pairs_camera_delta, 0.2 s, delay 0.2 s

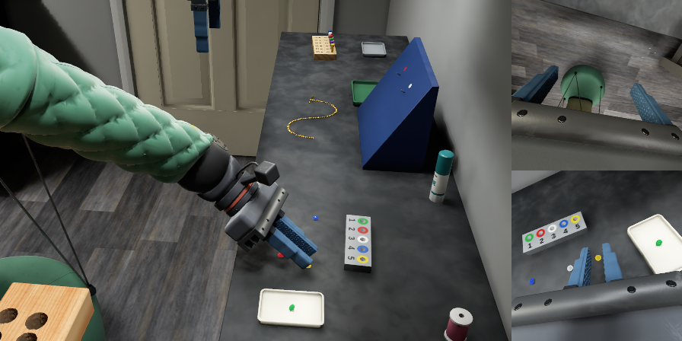R 74 125 827, 75 66 11, -34 52 -78, 19. L -84 -246 986, 0 83 56, -11 56 -82, 110. Camera 590, 0 -83 -56

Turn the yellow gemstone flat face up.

R: position x=-2 y=+4 z=+3 rotation rx=-3.9 ry=+1.1 rz=-17.4 | L: position x=+0 y=+0 z=+0 rotation rx=-0.1 ry=+0.0 rz=+0.0
